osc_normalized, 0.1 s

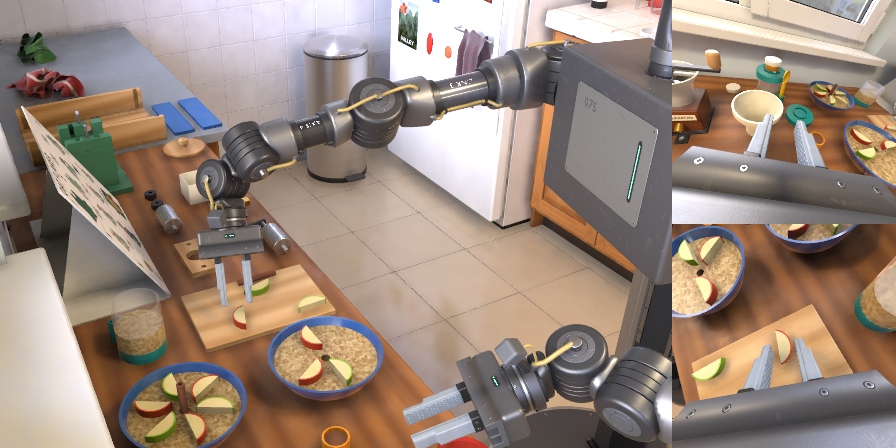R 735 -114 52, 3 59 -81, 100 -6 0, 31. L 568 332 143, 94 -8 -34, -9 -100 0, 31. Camera 822 929 816, -21 -83 -51, -97 25 -1

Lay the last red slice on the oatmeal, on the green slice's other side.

[0.000, 0.007, -0.016, 0.000, 0.000, 0.000, 0.43, 0.000, 0.000, 0.000, 0.000, 0.000, 0.000, 0.44]
